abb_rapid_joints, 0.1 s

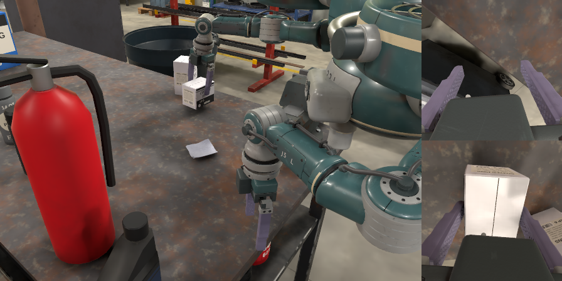R joints 74 63 -69 41 76 -82 -64, 364 -538 968, 10 -12 -99, 65 -74 16, 73. L joints 72 39 -79 110 77 -94 69, 317 135 951, 0 0 -100, 0 -100 0, 80. Torso joints 605. Camera 467 591 1440, -11 -84 -53, -99 13 1
T_ROB_R: MoveAbsJ [74.5,63.0,-68.6,41.2,75.8,-81.6,-63.8], vmax, fine, tool0;
T_ROB_R: g_MoveTo 73.1;
T_ROB_L: MoveAbsJ [71.9,39.3,-78.6,109.8,76.8,-94.4,68.6], vmax, fine, tool0;
T_ROB_L: g_MoveTo 80.0;
Set_torso [605.3];

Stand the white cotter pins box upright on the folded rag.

T_ROB_R: MoveAbsJ [76.2,63.9,-68.3,43.0,75.1,-83.8,-63.1], vmax, fine, tool0;
T_ROB_R: g_MoveTo 67.6;
